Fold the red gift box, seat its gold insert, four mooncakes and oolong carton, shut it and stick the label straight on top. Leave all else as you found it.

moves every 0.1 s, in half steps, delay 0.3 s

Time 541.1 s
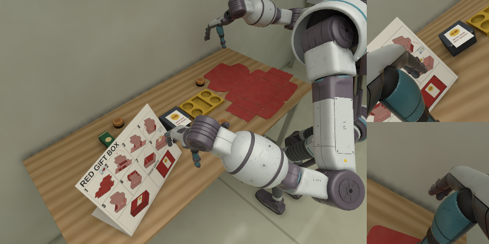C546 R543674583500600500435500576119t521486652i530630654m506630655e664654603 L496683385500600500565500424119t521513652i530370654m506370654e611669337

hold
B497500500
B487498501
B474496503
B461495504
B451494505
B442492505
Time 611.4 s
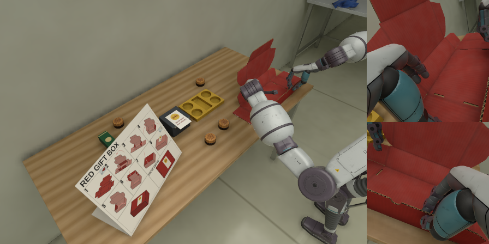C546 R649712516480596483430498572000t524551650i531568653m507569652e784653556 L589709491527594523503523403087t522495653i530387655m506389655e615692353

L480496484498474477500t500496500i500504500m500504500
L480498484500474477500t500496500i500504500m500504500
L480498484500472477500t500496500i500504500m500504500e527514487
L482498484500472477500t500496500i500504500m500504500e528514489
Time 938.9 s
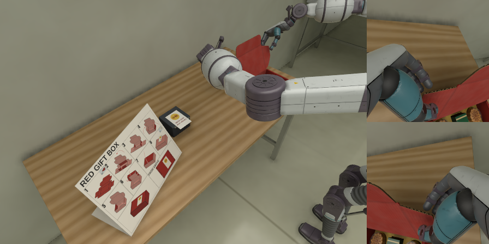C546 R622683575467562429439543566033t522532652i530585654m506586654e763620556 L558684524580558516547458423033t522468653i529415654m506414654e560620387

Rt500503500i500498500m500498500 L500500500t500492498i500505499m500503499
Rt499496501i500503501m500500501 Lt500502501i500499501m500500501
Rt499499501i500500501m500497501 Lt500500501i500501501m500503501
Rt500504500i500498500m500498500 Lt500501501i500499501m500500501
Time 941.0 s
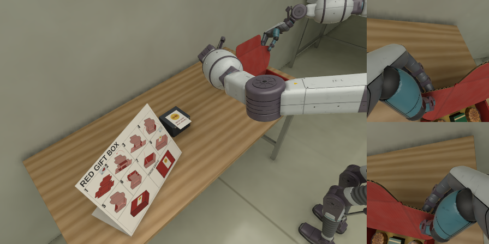C546 R621683575467562429439543566014t522542653i530577654m506576654e763620556 L559684525580558516547458422010t522455651i530426653m506423654e560620388

Rt500499500i500500501m500499500
Ri500502501m500501501 Lt500501500i500500501m500499500
Rt500504499i500498499m500498500 Lt502485495i500510496m500505498
Rt501515495i500491496m500495498 Lt502482494i500512496m500506498
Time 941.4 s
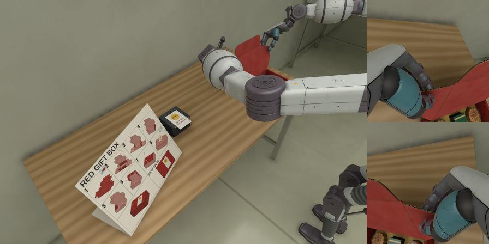C546 R621683575467562429439543566007t522546652i530574653m506573654e763620556 L559684525580558516547458422005t522452651i530427654m506426653e560620388

Rt500498501i500500501m500499500 Lt499508503i500496502m500500502
Ri500506502m500502501 Lt499506502i500497501m500497501
Rt500501500i499500500m500499500 Lt500496499i500504499m500500499
Rt501514495i500491497m500494498 Lt502482494i499512496m500506498
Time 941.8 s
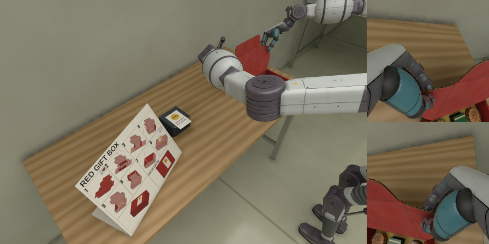C546 R621683575467562429438543566000t522551650i530571652m506571653e763620556 L559685525580558516547458422000t522448650i530430653m506428653e560620388

Rt502521492i500486495m500492497 Lt502481493i499513495m500507498
Rt499493502i500504502m500502501
R500500500t500501500i500501500m500499500 Lt502486495
Rt501509497i500495498m500496498 Li500510496
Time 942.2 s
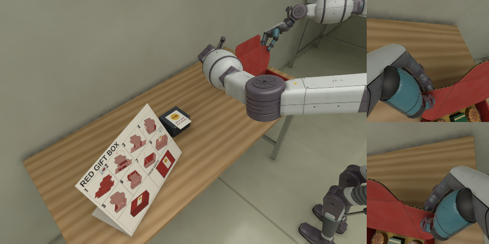C546 R621683575467562429439543566000t522550651i529571653m506570654e763620556 L559684525580558516547458422000t522449651i530430653m506428653e560620388

Rt502518493i500488495m501493497
Lt502485494i500511496
Lt502484494i500512496m501505498
Ri499491497
hold
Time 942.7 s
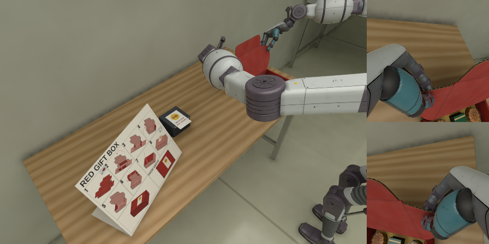C546 R621683575467562429439543566000t522551651i530570653m506569653e763620556 L559684525580558516547458422000t522448651i530431654m506429653e560620388

hold
hold
hold
R501498498 L502500499
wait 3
R513494485507512504500 L515496485504488507500
R524490467516522509500 L529490471506474514500e483458420
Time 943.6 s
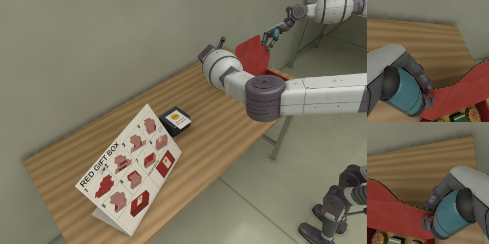C546 R621683574466562429439542566000t522551651i529570653m506569653e763620556 L559684525580558516547458422000t522448651i530431654m506429653e560620387

R534484453520526510500 L541484458509468519500e482440408
R535486450520524510500 L544486456509468519500e489436422
R527492456516522509500 L539494463508472517500e494442440
R518494466512520508500e541486493 L532496474507478512500e497452458
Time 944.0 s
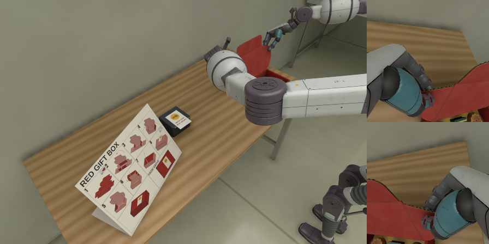C546 R624682571456567440446533577000t522552651i529570653m506570653e774615556 L562683521571564530561465429000t522448651i530431654m506429653e557613375

R513496468510518507500e533500493 L531496478506480510500m500507498e499470466
R512496464509520505500e529514492 L536496477506478510500e502502463
R511496460507522504500e523526492 L538496475506476510500e506534458
R508496458503526503500t503515495m500492497e515530492 L539498478504472507500e506552464
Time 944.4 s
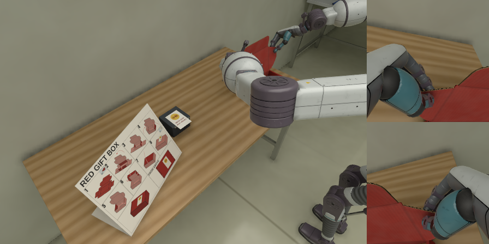C546 R629681564444570455457522588000t521552651i529570653m506570654e784612554 L568681515557569544576476439000t521448651i530432654m506428653e556603365

R504498457501530502500e504532495 L540500482503466503500e507550477
R499500458498532501500 L543502489502464499500
R497504458495534503500 L543504494501464496500
R494504461495534503500 L545506496502464494500
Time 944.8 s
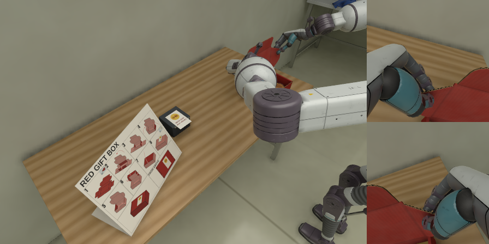C546 R632680559437570468471518594000t521552651i529570653m506570653e788616552 L573680510545570555586482453000t521448651i530431654m506429653e557609358

R492506460495534503500t502516493i500489496m500495498 L544510500502462494500
R488508461495534505500e458532503 L543512504504464495500
R486510463494532507500 L543512508504464493500
R484512462494532507500 L540514511504464493500e505536557
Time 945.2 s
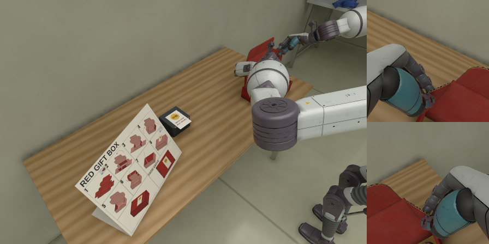C546 R633680553429569483495519598000t522550652i529571653m506569653e786623552 L579680508530569566595481477000t522449652i530430654m506431653e558616357

R480514459494532507500 L544518514506464493500e509546565
R475516458494530507500e437568488 L543520518506466493500e516566567
R473518457494530507500e436588478 L543522523506466493500e525586567
R472518461494522507500e448578477 L539520523505474495500e525576557
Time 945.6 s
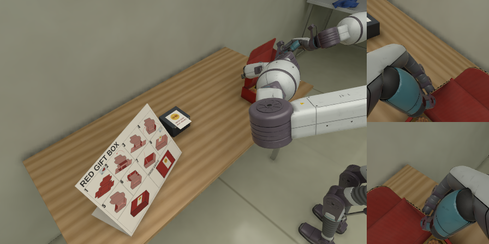C546 R632680547424564503523522595002t523549652i529573653m506571654e775631552 L586680508510565575597477506001t523452652i530430654m506431653e560625367

Re468542487 L527520522504490495500t501479492m500505498
hold
hold
hold
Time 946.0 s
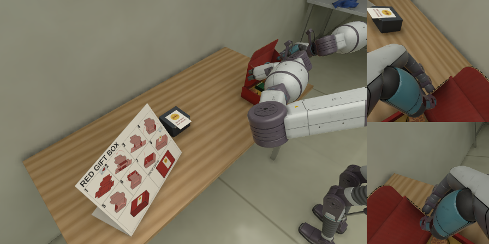C546 R630681543424562518540523589005t524549652i529576654m505574655e767643549 L590681509494562578594476526004t524452653i530427654m506429653e563637376

R493526473500490506500e513532485 L524528505506508502500e511532489
R503540459507490510500e525560470 L536542491510508509500e524560475
R510552451511492511500e532578459 L542554483511508511500e532578467
R510550457513492512500e533574455 L535552485511508511500e534576466
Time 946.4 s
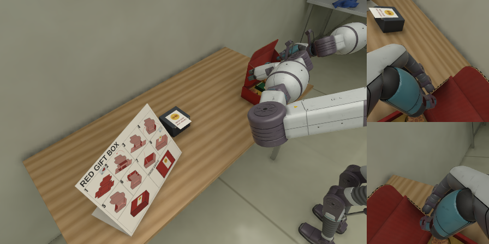C546 R630681543424562519541523588005t524550652i529576654m505574655e765644548 L590681509493561579593476527004t524452653i530427654m506429653e564638377

R510554463511492511500e536570454 L529556485512506510500e538572463
R509556467510494509500e536566452 L525558486510506509500e540570461
R510554474510496507500e535562450 L523556486509504511500e542566462
R512550479511496505500e533558449 L516552486507502510500e541560466
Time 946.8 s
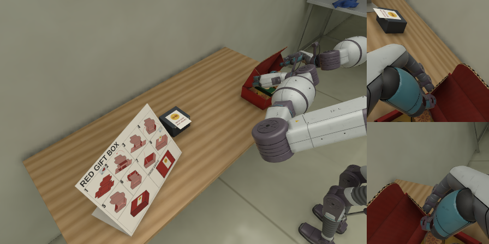C546 R635688537420553527540515591005t523550651i529578655m505574655e770657541 L596688503486554583595485526003t523451652i530425655m506429653e569652372

R515542490512502501500e526554451 L507544483503496513500e541556474
R517530499512506495500e516546457 L499530483496492513500e538550484
R510518501507504496500e508528473 L496518491495494509500e526530491
Rt503517494i500487496
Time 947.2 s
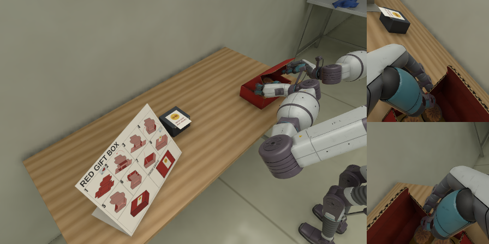C546 R639697533418547533541507591003t522550651i530576654m506571655e776670531 L599697499480547586596492526001t523450652i530426655m506431653e577665365

hold
hold
Lt502487495i499511496m500503499e505508495
L499506502499500498500t501495499i500504499m500501500e512514493
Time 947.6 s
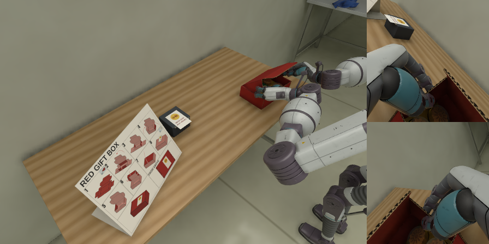C546 R641699533420547538544502590000t521551651i530573654m506571655e778677525 L598699497474547584595498530000t522449652i530428654m506431653e583672363

L499504502t500501500i500499500m500499500e515518492
L499502502499500496500t500499500i501500500m500500499e515516492
Lt500500499i500500499m500499500e517518492
Rt504517493 L499502502501498498500i500501500m500501500e517518492
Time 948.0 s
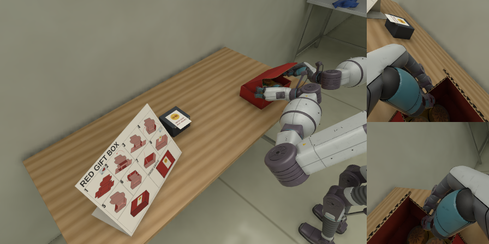C546 R641699533420547538544502590000t521551651i530573654m506571655e778677525 L598699497474548584595497531001t522450652i530428655m506430653e584674362

L499502502501498498500t500501500i499499500m500499500e518520495
L501502502501498498500t500502500i500498500m500498500e518520495
L502502501501498498500t500507500i500494500m500493500e520522495
L502502501502496499500t500504501i500498500m500496501e522522496
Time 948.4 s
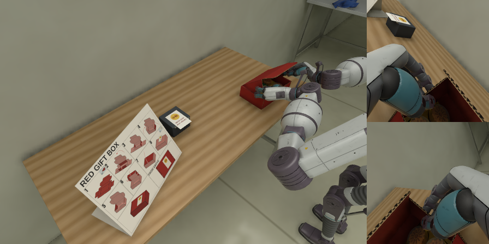C546 R641699533420547538544502590000t522551651i530573654m506571655e778677525 L598699497475548584595495531003t522451652i530426655m506429653e588678360

Lt500506501i500496500m500494501e524524496
L500500500502496501500t500505501i500498500m500497501
L503502497500496500500t500508501i500495500m500494501e523524498
L504500495500494500500t500504500i500499500m500499500e528524496
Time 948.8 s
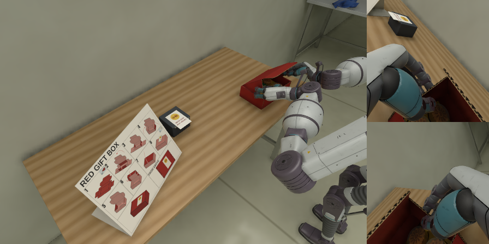C546 R641699533420547538544502590000t522551651i530573654m506571655e778677525 L599700497474548584594494533013t522456652i530422655m506424654e591681359

L509504490t500505500i500497500m500496500e530524490
L513502485502498501500t500507500i500495500m500494500e527520485
R500506500499500498500 L519504478t500508500i500494500m500493500e534526474
L520502474m500496500e542530468
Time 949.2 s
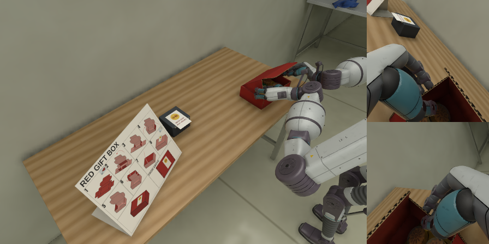C546 R641699533420547538544502590000t522551651i530573654m506571655e778677525 L599700496471548583593494536023t521463653i530419655m506419654e596686358

L517502468e544528461
L513502460
Rt504518492m500494497 L499500452
L483498443
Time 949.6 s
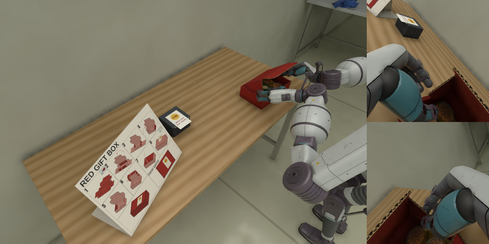C546 R641699533420547538544502590000t522551651i530573654m506570654e778677525 L603700491471548583593494536038t521471653i530413655m506413654e605692352

L464494436499500502500e474456430
L456490434499502504500e463444425
L463488446495504511500e465446438
L482488462492508514500
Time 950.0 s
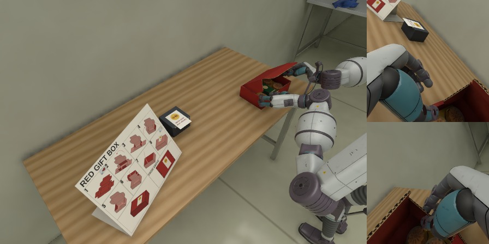C546 R641699533420547538544502590000t522551651i530573654m505570654e778677525 L600699479471547583593494536038t521471653i530413655m506413654e603688339

L493488481492506512500
hold
hold
hold
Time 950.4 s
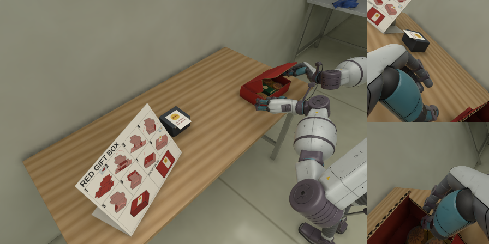C546 R641699533420547538544502590000t522551651i530573654m505570654e778677525 L595697471471548582595503532038t521471653i530413655m506413654e597679329

hold
L511492499494506513500
L523484500487512525500
Rm501495498 L529478500485516531500
L529480500484516533500e487488503
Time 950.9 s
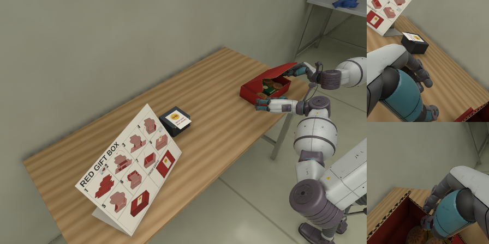C546 R641700533421547538544502590000t523551651i530573654m505570654e778677525 L595697471470549582595504532038t521471653i530413655m506413654e597679329

L527480499484516533500e485486502
L527480499483516532500e485486500
L529480500483516531500e488486499
L529480500485516531500t500501500m500499500e488486499
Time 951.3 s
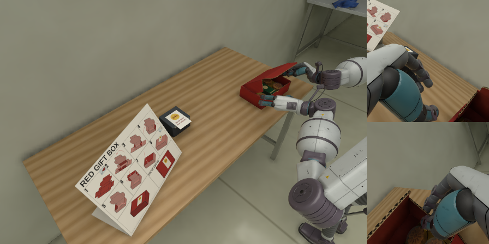C546 R641700533421547538544502590000t523551651i530573654m506570654e778677525 L601693470468551580594525522038t521471653i530413655m506413654e596677330

L529480500485516531500
L527480499484516533500
L527478499484516533500
L529480500483516531500t500501500i500499500
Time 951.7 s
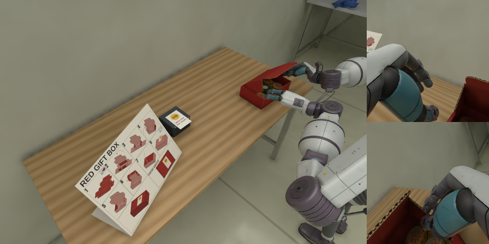C546 R641700533421548538544502590000t523551651i530573654m506570654e778677525 L606689470465552578587548507038t521471653i530413655m506412654e593675330

L529482500483516531500e482478497
L527480499485518531500
L527480499484518533500
L530482498483516531500
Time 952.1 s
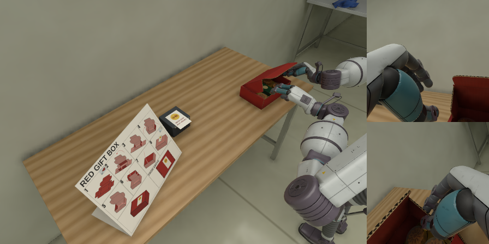C546 R641700533421548538544502590000t523551651i530573654m506570654e778677525 L612684469461553575574567491039t521472653i530412655m506412654e591672329

L529480500483516531500
L527480501485516531500m500499500
L525480507486516529500e482480503
L526482518487514525500e483488516
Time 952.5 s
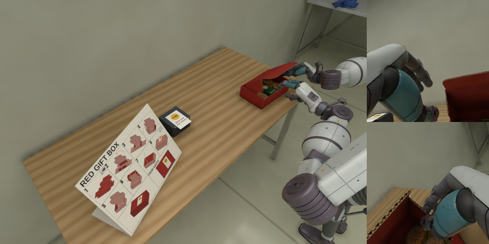C546 R641700533421548538544502590000t523551651i530573654m506570654e778677525 L619680469457552573552581473040t521473653i530412655m506412654e588668328

L523480544489512518500e489508540
L520480568491508510500e496528565
L516480590493504504500e501542592
L514480597494502498500e505544601
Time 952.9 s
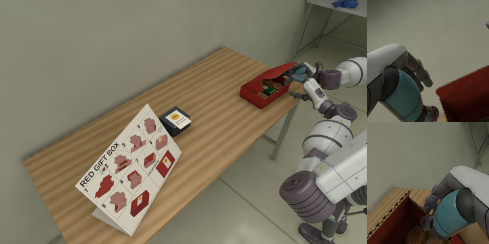C546 R641700533421548538544502590000t523551651i530573654m506570654e778677525 L623676470454550573533586462041t521473653i530412655m506411654e585665330

L508486567e505528570
Rt503519492m500496498 L503494526e501510527
R498500499 Le499500502
hold
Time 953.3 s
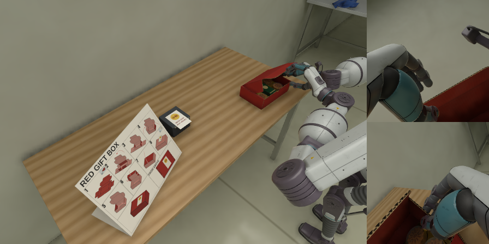C546 R641700533421548538544502590000t523551651i530573654m506570654e778677525 L627672487454552571528585456041t521473653i530412655m506411654e586673347

hold
hold
L499502502
L498502501
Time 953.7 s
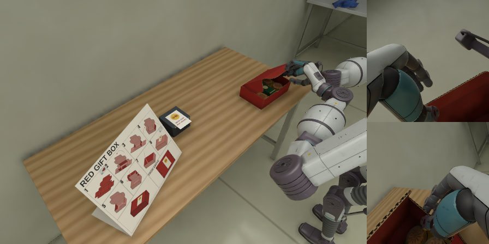C546 R641700533421548538544502590000t523551651i530573654m506570654e778677525 L628671490454553571529585455041t521473653i530412655m506411654e586674350

hold
hold
hold
L488508513t500499500i499501500
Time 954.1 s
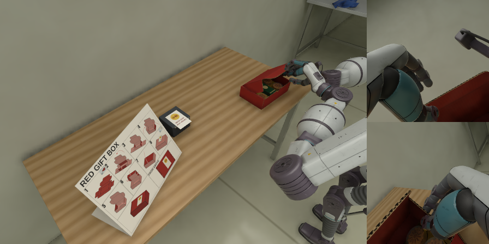C546 R641700533421548538544502590000t523551651i530573654m506570654e778677525 L628672490455553571529585455041t521473653i530412655m506411654e586674350

L473516528t501495499i499504499m500502499
L465520536t500498500i500503500m500503500e492492512
L467520536t500499500i500501500m500501500e490490514
L470516531t500496500i500503500m500501500
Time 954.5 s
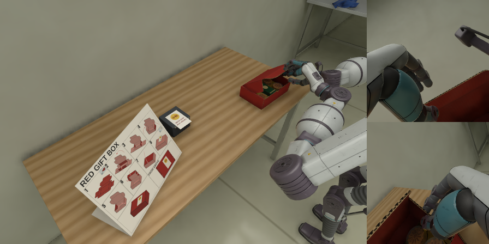C546 R641700533421548538544502590000t523551651i530573654m506570654e778677525 L625673493454553571529585455039t521471653i530413654m506411654e586674351

L476514525500502500500t500499500i500502500m500502500
L483508516t500497500i500504500m500504500
L489506509t500498500m500504500
Lm500504500
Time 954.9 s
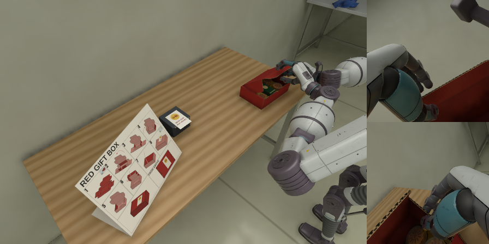C546 R641700533421548538544502590000t523551651i530573654m506570654e778677525 L620676499455553572529585455033t522468653i530416654m506413654e584673353

Lt500498500i500502500m500501500
L500500500t500501500i500501500
Rm500496499 Lt500498500i500502500m500503500
Lt499497500
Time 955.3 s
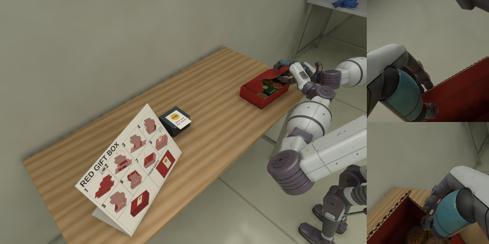C546 R641700533421548538544502590000t523551651i530573654m506570654e778677525 L618677501455553572528585455027t522466653i530420654m506418654e584673354

hold
Lt500498500i500503500
Lt500501500i500501500
Lt500498500i500502500m500502500
Lt500499500m500501500
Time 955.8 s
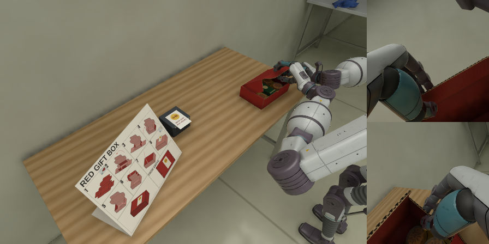C546 R641700533421548538544502590000t523551651i530573654m505570655e778677525 L618677501455553572528585455021t521463653i530422654m506421654e584673354

Lt501495499i500504499m500501500
Lt500499500i500501500m500502500
Lm500500501
Lt500496499i500503499m500501499
Lt500500501i500499500m500501500
Lt500499500i500501500
Lt500495499i500503500m500503500
Lt500501500i500499500m500499500
Lt500501501i500499501m500501500
Lt500503501m500499500
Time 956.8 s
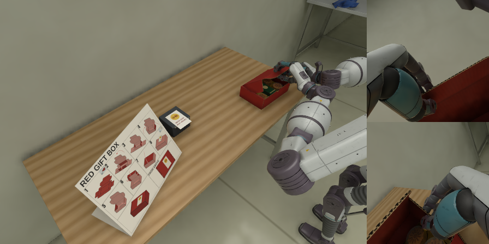C546 R641700533421548538544502590000t523551651i530573654m505570655e778677525 L618677501455553572528585455014t522459653i530425654m506424654e584673354

Lt500498500i500502500m500502500
Lt500499500i500502500m500501500
Lt500498500i500503499
Lt500493498i500505498m500502499
Lt500498500i500501500m500503500
Lt500501500m500499500
Lt500498500i500501500m500499500
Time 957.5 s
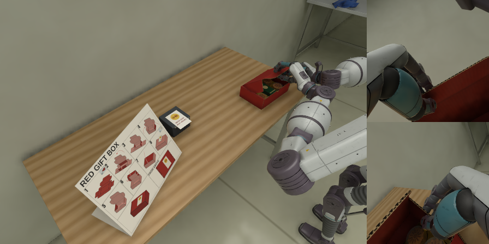C546 R641700533421548538544502590000t523551651i530573654m505570655e778677525 L618677501455553572528585455010t522458653i530428654m506426654e584673354

Lt501491498i500506498m500502499
Lt501488496i500508497m500505498
Lt500504501i500497501m500501501
Lt500502501i500498501m500498501
